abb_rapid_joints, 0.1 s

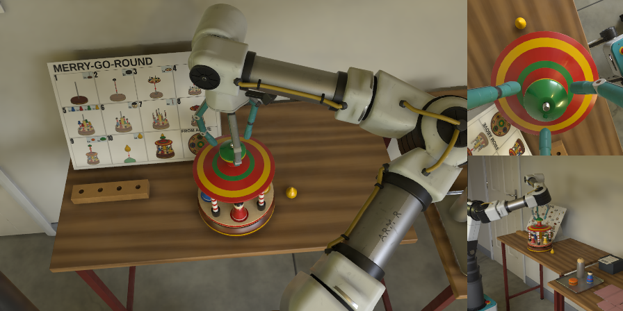R joints 124 53 -94 119 113 -99 -55, 506 -216 246, -2 -2 -100, -53 85 0, 69, tips 0 -41 199, 35 21 199, -36 21 200. Torso joints 261. Base. Camera -40 -152 979, 58 -7 -81, -18 -98 -4
MoveAbsJ [123.7,53.3,-94.0,119.5,113.4,-98.9,-54.6], vmax, fine, tool0;
g_MoveTo 69.3;
Set_thumb [0.0,-41.1,199.3];
Set_index [35.2,20.6,199.2];
Set_middle [-35.6,20.6,199.5];
Set_torso [261.2];
Set_base [0.0,0.0,0.0];

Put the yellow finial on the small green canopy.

MoveAbsJ [126.2,52.9,-94.3,115.3,115.1,-101.1,-55.4], vmax, fine, tool0;
g_MoveTo 69.7;
Set_thumb [0.0,-41.2,199.5];
Set_index [36.0,20.9,199.9];
Set_middle [-35.8,20.5,199.7];
Set_base [-0.1,0.0,0.0];
